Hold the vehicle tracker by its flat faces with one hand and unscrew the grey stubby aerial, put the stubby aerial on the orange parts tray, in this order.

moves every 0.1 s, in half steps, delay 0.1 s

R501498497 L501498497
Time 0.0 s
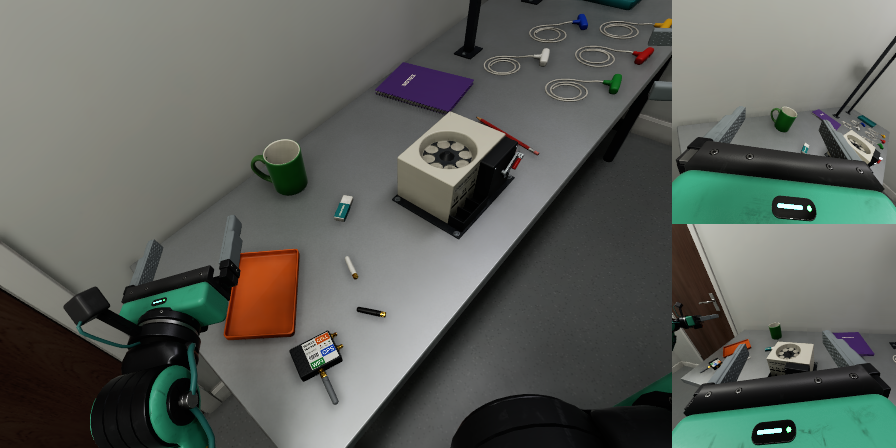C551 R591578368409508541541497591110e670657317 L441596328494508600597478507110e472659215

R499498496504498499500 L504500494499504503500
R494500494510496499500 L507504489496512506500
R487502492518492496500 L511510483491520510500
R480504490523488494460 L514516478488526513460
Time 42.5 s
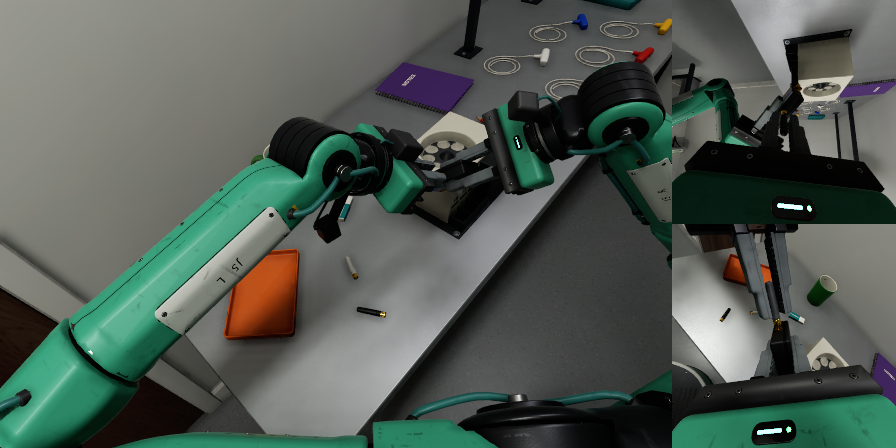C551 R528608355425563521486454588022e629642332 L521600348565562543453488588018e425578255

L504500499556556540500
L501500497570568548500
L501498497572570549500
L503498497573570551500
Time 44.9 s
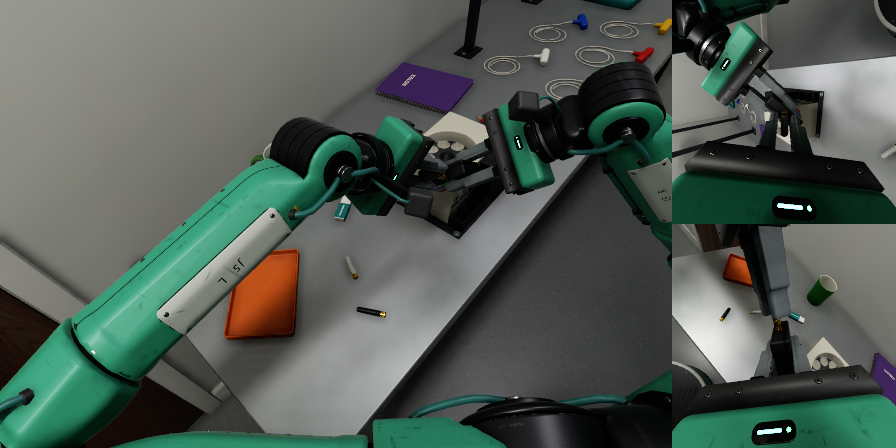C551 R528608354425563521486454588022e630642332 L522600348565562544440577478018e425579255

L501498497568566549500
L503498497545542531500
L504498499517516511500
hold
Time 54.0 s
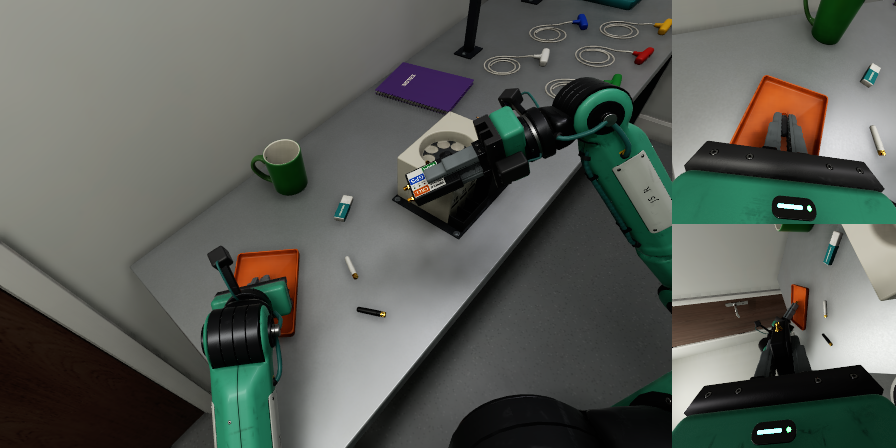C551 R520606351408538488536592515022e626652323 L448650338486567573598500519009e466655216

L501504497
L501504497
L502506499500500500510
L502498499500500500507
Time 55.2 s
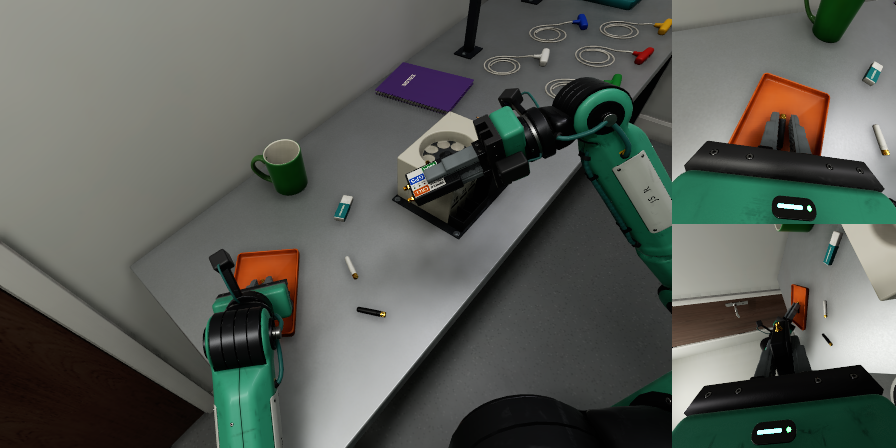C551 R521606351408538488536592515022e626652323 L448651338486566573598500518016e467655216

L510416486500504500500
L516402490502510499500
L526404508506520498500
L536418530508530497500
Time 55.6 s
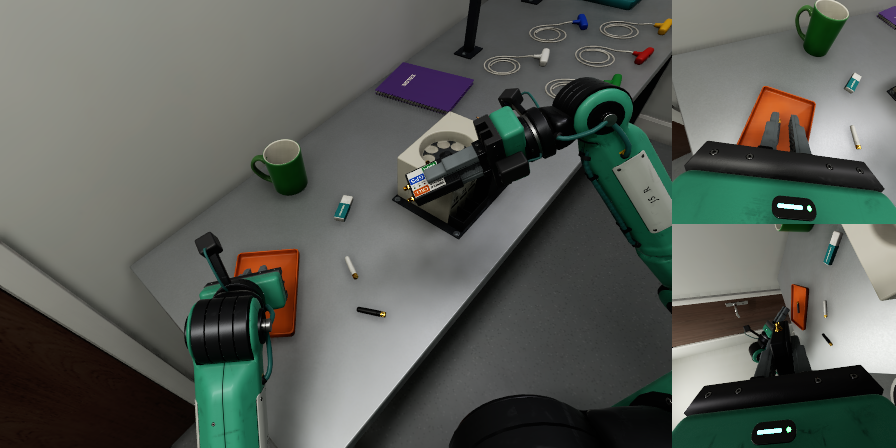C551 R520606351408538488536592515022e626652323 L449635336488566574599500515016e460651219

L538434542508536497500
L539442546509540497540
L541446545509538497540
L543446544509538497540
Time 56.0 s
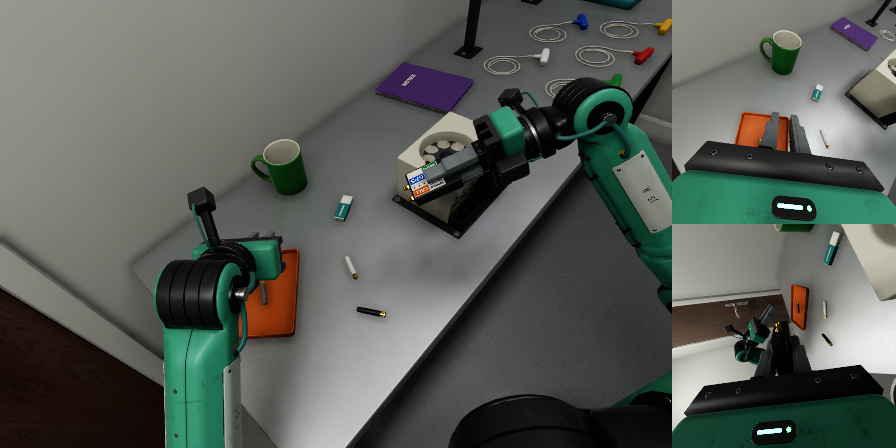C551 R520606351408538488536592515022e626652323 L457621344508562578600497491022e450644229

L540446543510538499531
L540446543509540497500
L540446543509538497500
L540446541509538497500
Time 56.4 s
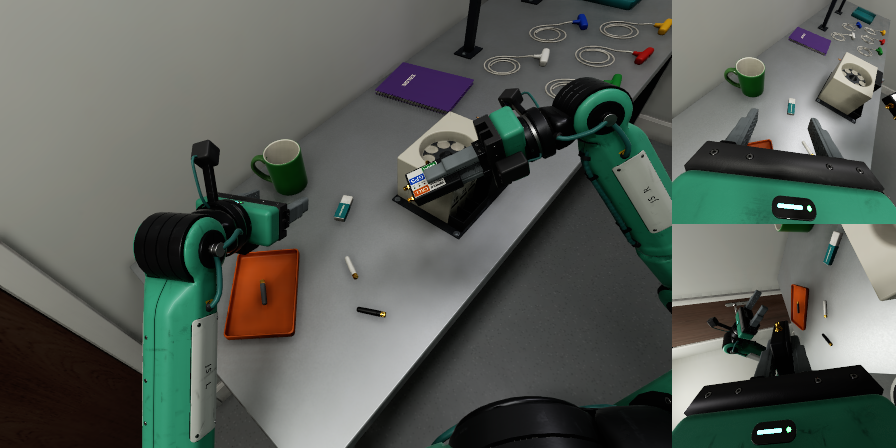C551 R520606351408538488536592515022e626652323 L465610354532557576593497464074e441636240

L542450534509538497500
L542456524509538497500
L545466508509538497500
L547476488509536497500
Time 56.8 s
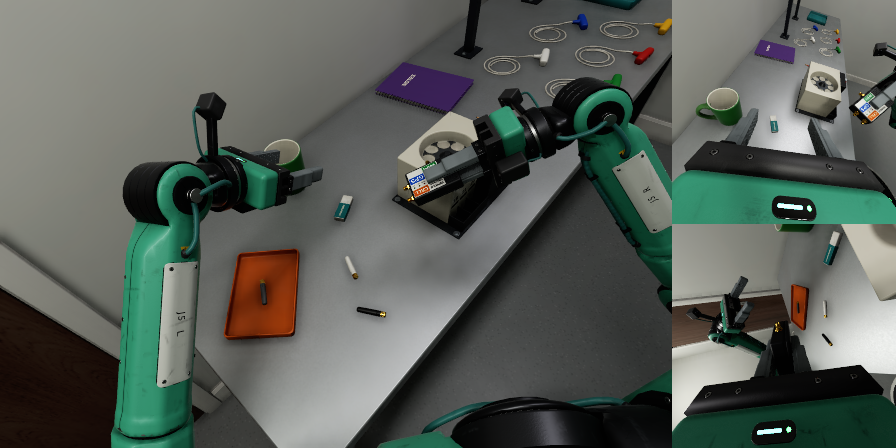C551 R520606351408538488536592515022e626652323 L473600361553551567580497439074e435627250

L551486470509536497500
L551494459509538497500
L552498454509538497500
L552498454509538497500
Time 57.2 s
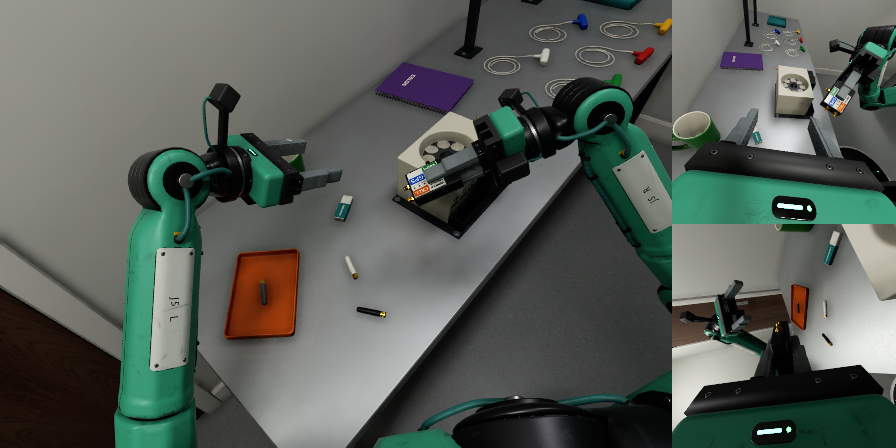C551 R520606351408538488536592515022e626652323 L483597357571546554561500421074e436628253

L555502458509538497500
L558504465509538497500
L562512478508536497500
L563516491506532498500
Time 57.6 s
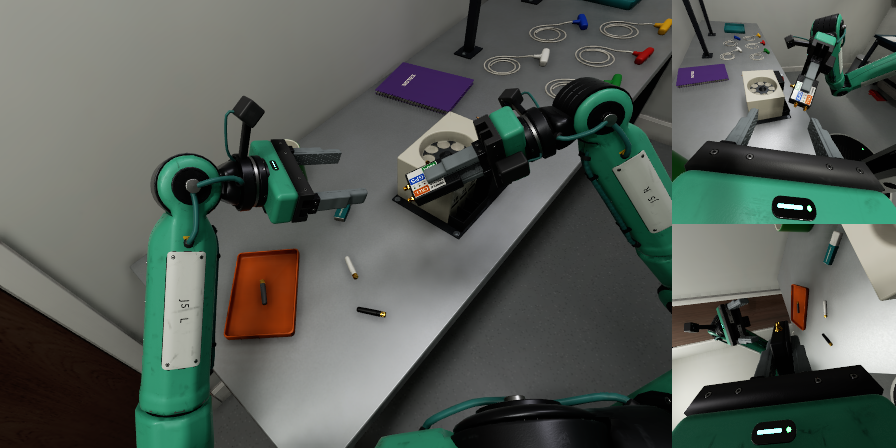C551 R521606351408538488536592515022e626652323 L494598348584540536537505407074e438632256

L556518497506528498500
L545514501506520498500
L526508502504512499500
L510500499
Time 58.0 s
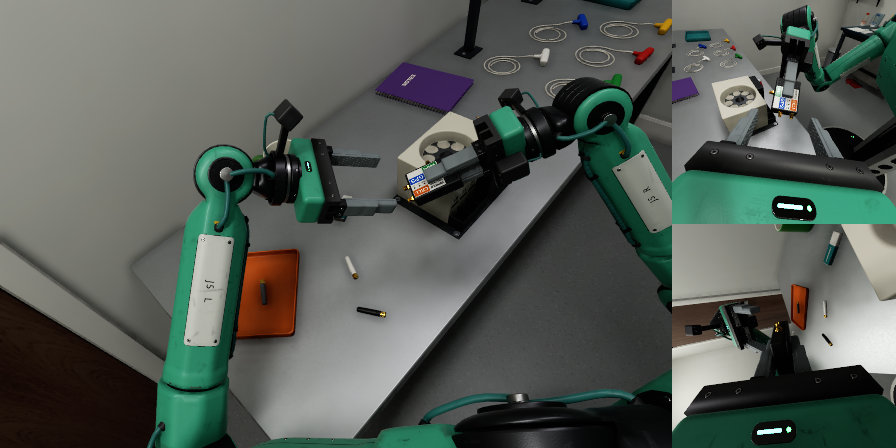C551 R520606351408538488536592515022e626652323 L506602347590538520518509402074e439633262

hold
hold
L520506502501498502500
L535514505
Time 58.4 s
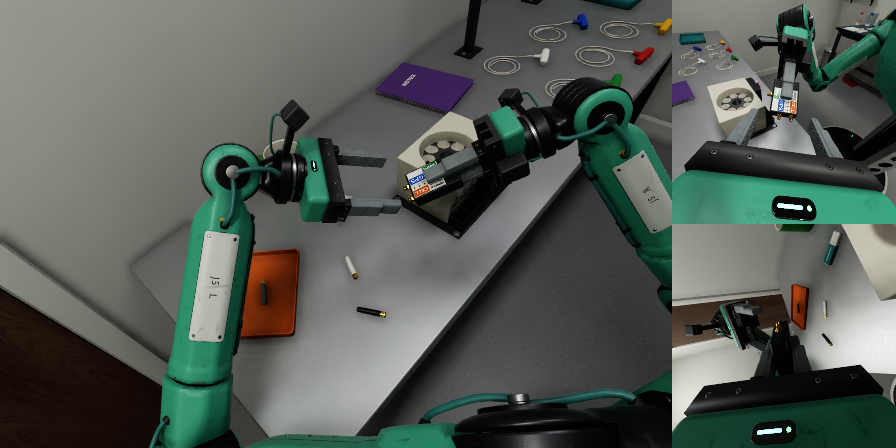C551 R520606351408538488536592515022e626652323 L507602347591537518516509402074e439634263

L547518507500498500500
L547518507500498500490
L541514507
L532510506
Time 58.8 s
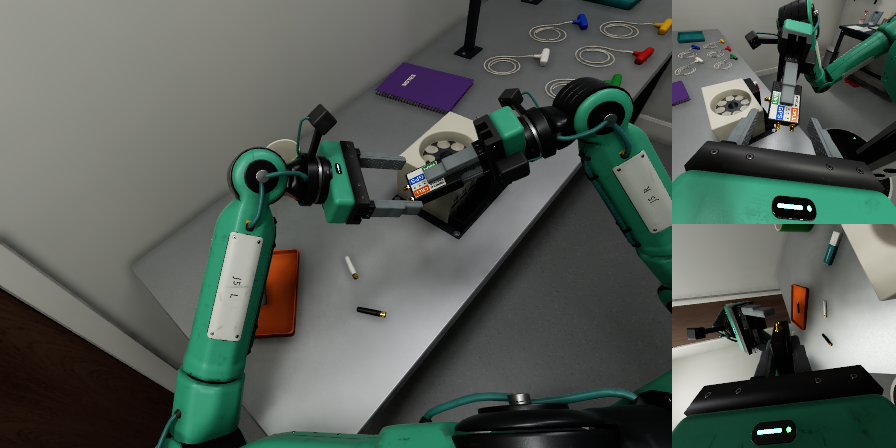C551 R521606351408538488536592515022e626652323 L515606349590538519517509402065e441635265

L518504502
hold
L501498497
L501498497500500500460
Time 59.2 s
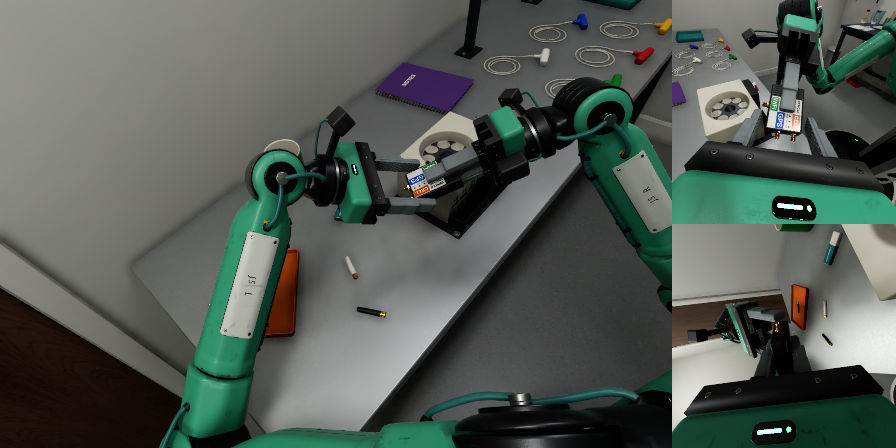C551 R520606351408538488536592515022e626652323 L519607350590538520517509402064e441636266

L502498499500500500460
L502498499500500500460
L501498497500500500490
L501498497500500500490
L501498497500500500490
hold
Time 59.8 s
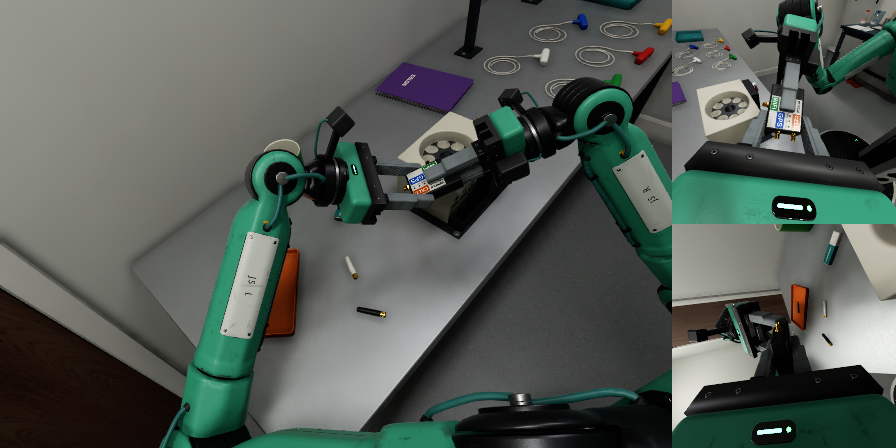C551 R520606351408538488536592515022e626652323 L519607350590538519517509402049e441636266

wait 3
R501498497500500500531
hold
hold
R504498499
R517492500
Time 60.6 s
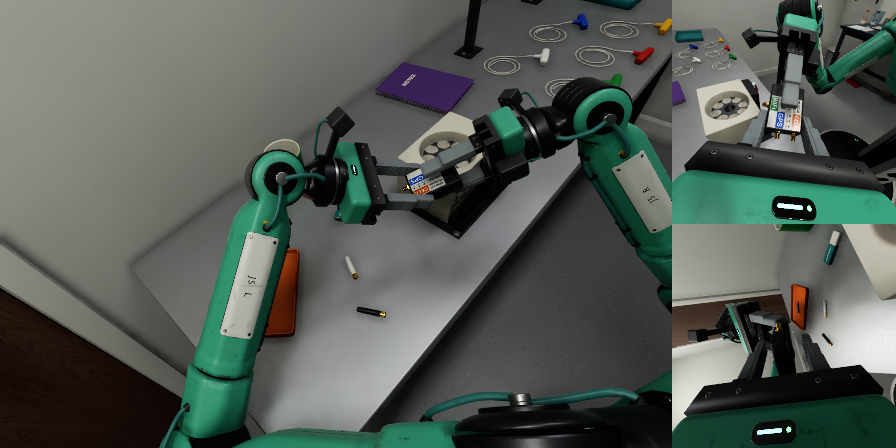C551 R520606351408538488536592515053e626651323 L519608350590538519517509402049e441636266

R539482503
R566472507504500501500
R585466508511498496500
R579468507519496493500 L494502489499498503500
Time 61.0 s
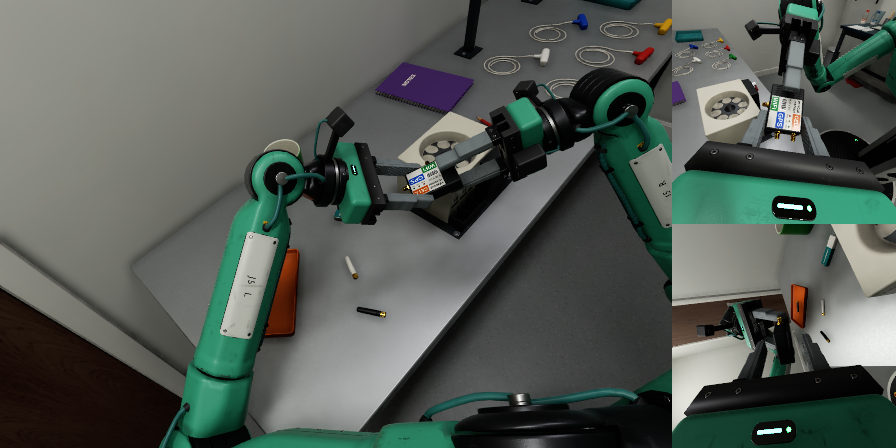C551 R528603352408538489536592516053e630651324 L519608350591538519517509402049e441636266

R556476504528494490500e536474530 L478512474498496505500
R535484498534492488500e524472528 L459522455496494508500
R527488497538492487500 L444532441495492510500
R524490496538494487500 L436538431492490513500
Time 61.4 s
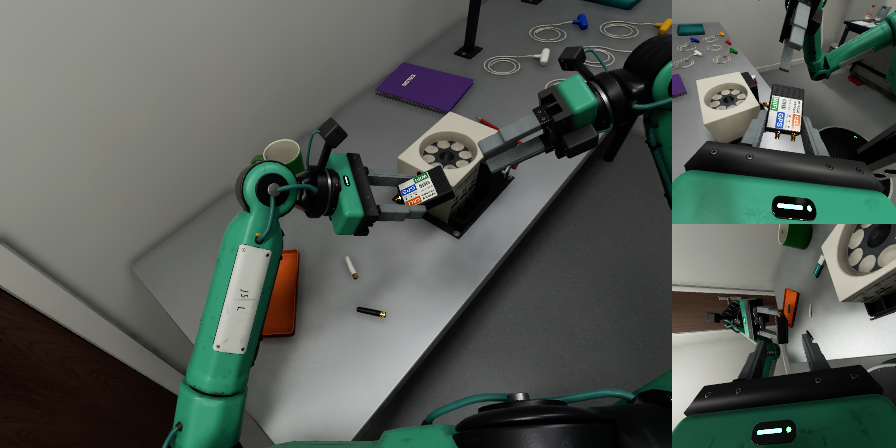C551 R540598353411546493541585534053e639646330 L514610345589541521520508402049e441636259

R525490498538494487500 L433540428492490513500
R525488498536494488500 L432540426492490513500
R525490500536492488500 L430540427490490514500
R525490500536492488500 L431540429490490514500
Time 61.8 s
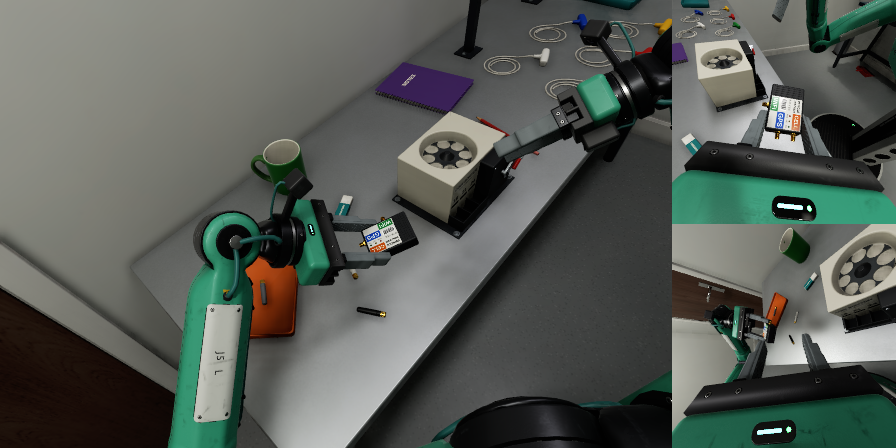C551 R545596352416555503547568557053e645640336 L500618331583550526527506404049e444641239

R525488500536494488500 L431540429492490513500
R525486498536494488500 L430540427491490511500e535510424
R523488498536494488500 L430540427489488512500e522482412
R523488500534494488500 L433546428490488514500e515460404
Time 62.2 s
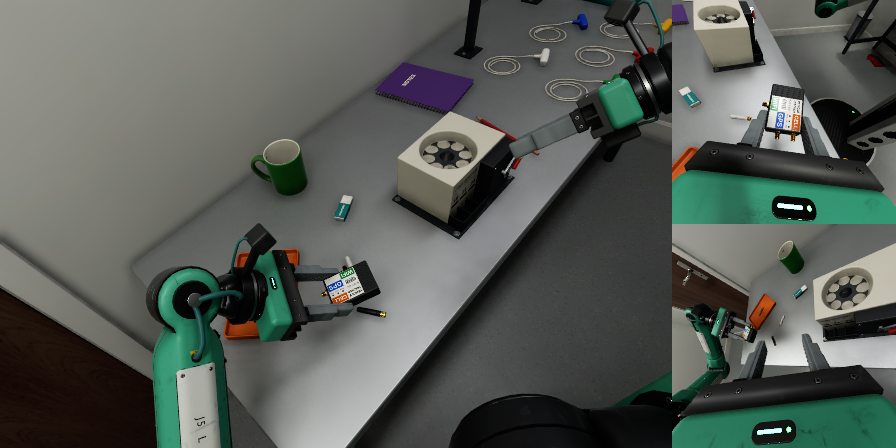C551 R550594353422561514549546574053e651633341 L485627317576558529534503406049e452645223

R521488499530494490500 L440552436492490513500e518460411
R519488500526494491500 L454562452493492511500e526482436
R515492499523496492500 L474568473494494508500e529502462
R511496501515498495500 L490562489496496506500
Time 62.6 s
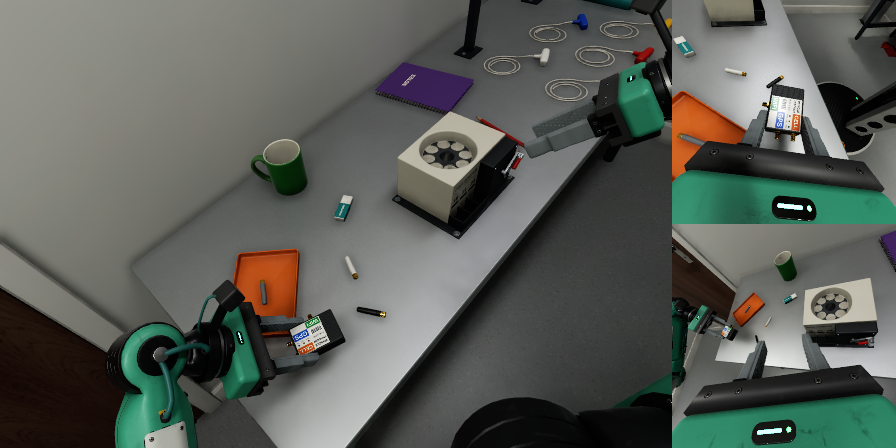C551 R554592353426562524548524584053e655627344 L471638304568566531541501409049e457639205

L497550497498496505500
L499532498
L501514497
hold
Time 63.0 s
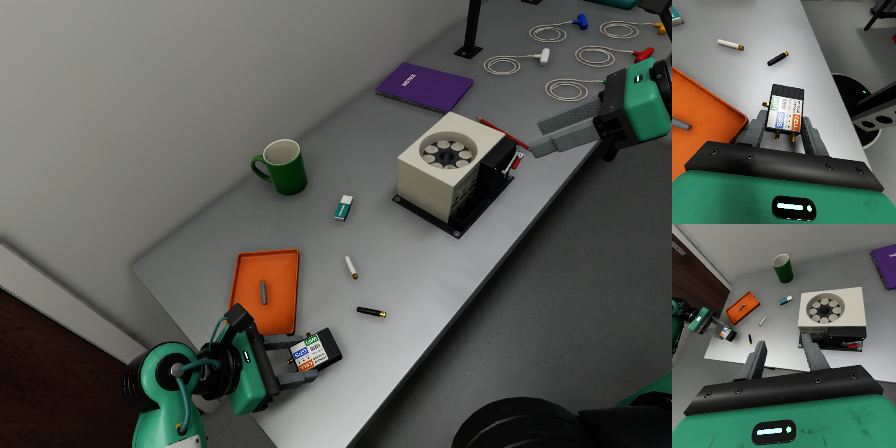C551 R555591353427563528548517586053e657625344 L470649303565569531543500410049e461640202

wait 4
L502500499
L502502499
L502504499
L502504499
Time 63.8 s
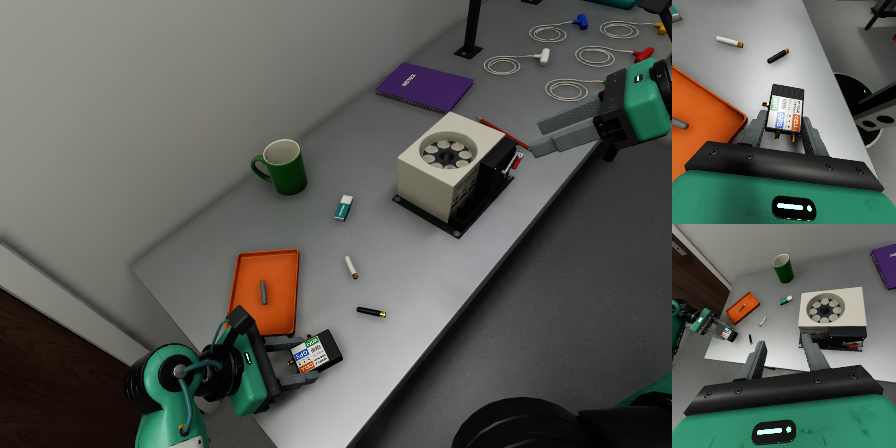C551 R555591353427563528548517586053e656625344 L470650303565569531543500410049e461641201

L502506499
L501506497
L501504497
L501498497
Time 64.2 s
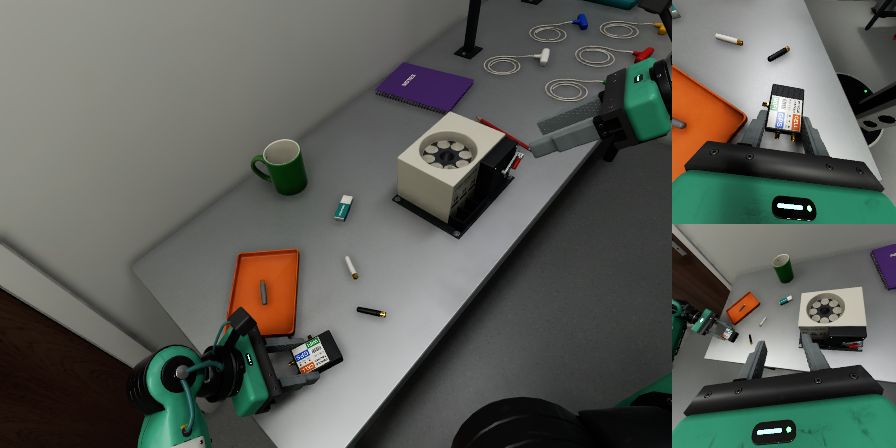C551 R555591353427563528548517586053e656625344 L470652303565569531543500410049e462641201

hold
hold
hold
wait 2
L502498499500500500517
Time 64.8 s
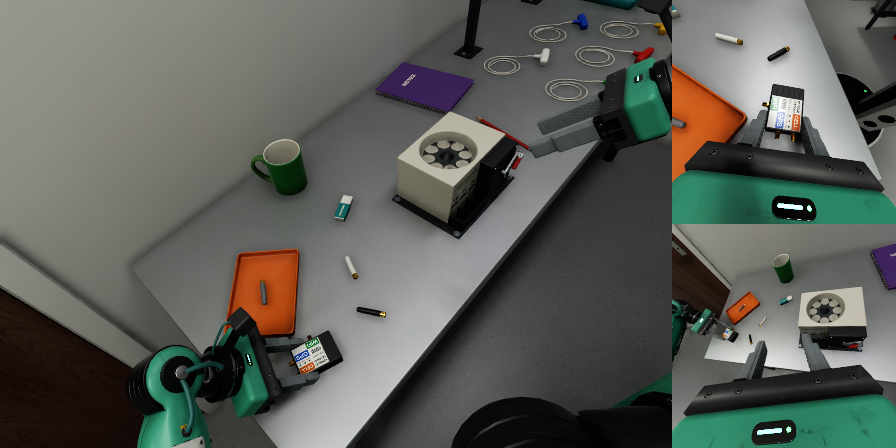C551 R555591353427563528548517586053e656625344 L470652303565569531543500410049e462641201

hold
hold
hold
L499490496
L489470491
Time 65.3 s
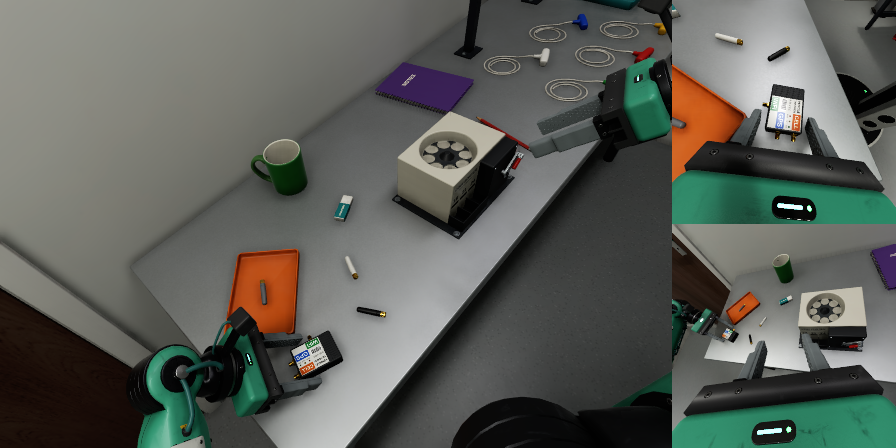C551 R555591353427563528548517586053e656625344 L470652303565569531543500410066e462641201

L480446486
L473426482
L471414483
L473410484
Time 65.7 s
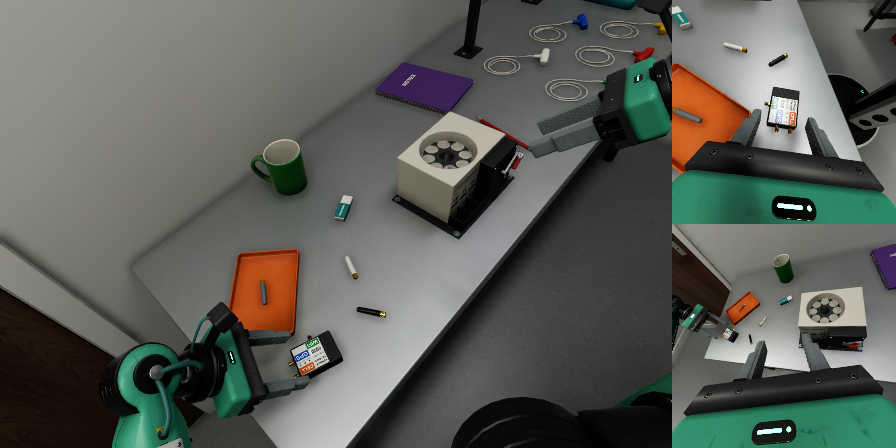C551 R555591353427563528548517586053e656625344 L466642301565569531544500410066e459638202

L478416486
L483428489
L489446491
L495472493
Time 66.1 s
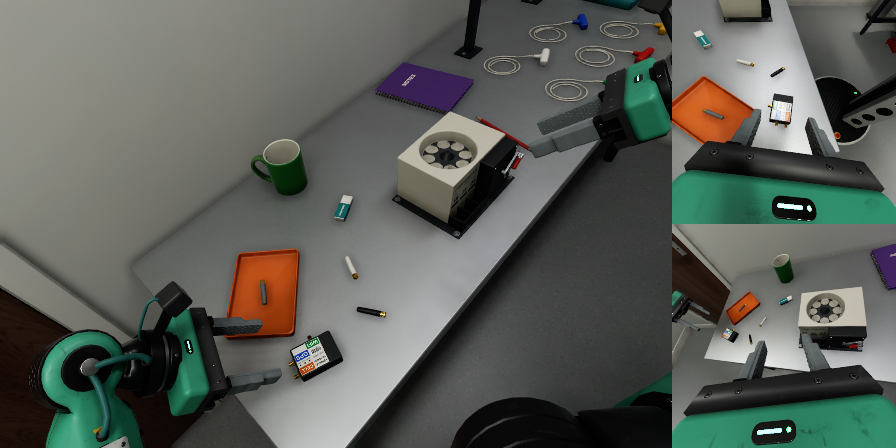C551 R555591353427563528548517586053e657625344 L460625298565570531544500410066e452633205

hold
hold
hold
hold
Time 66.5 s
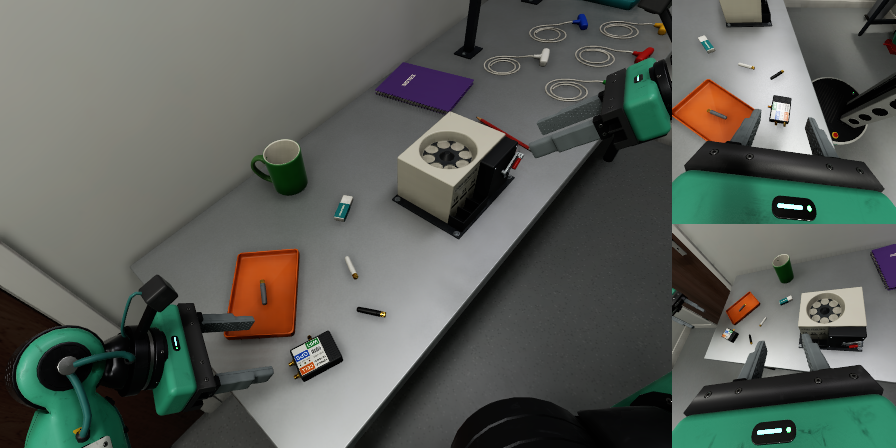C551 R555591353427563528548517586053e657625344 L459621298565569531543500410066e451632206

hold
hold
hold
hold
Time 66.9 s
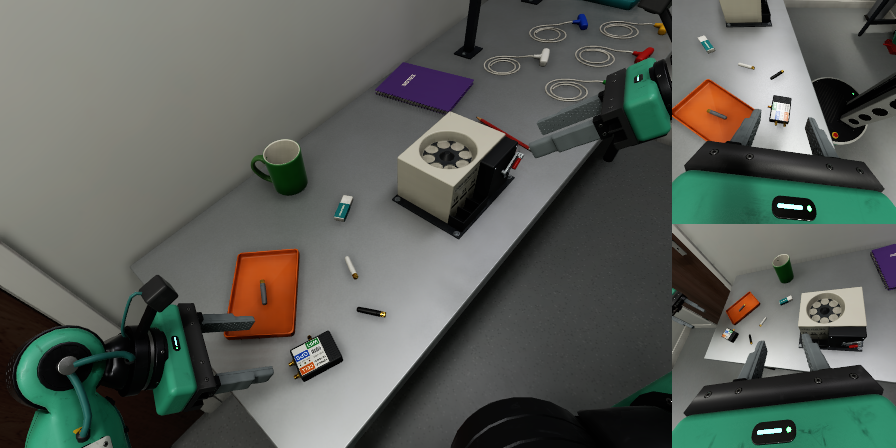C551 R555591353427563528548517586053e657625344 L459622298565569531543500410066e451632206

hold
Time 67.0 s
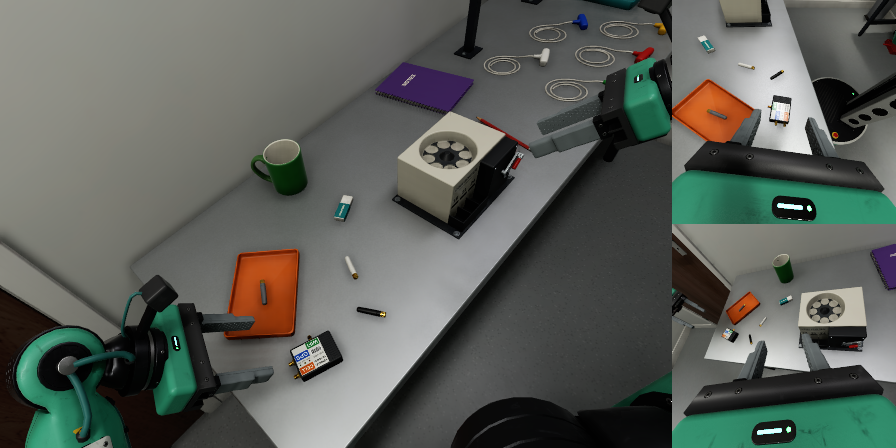C551 R555591353427563528548517586053e657625344 L459622298565569531543500410066e451632206

L502498499
done
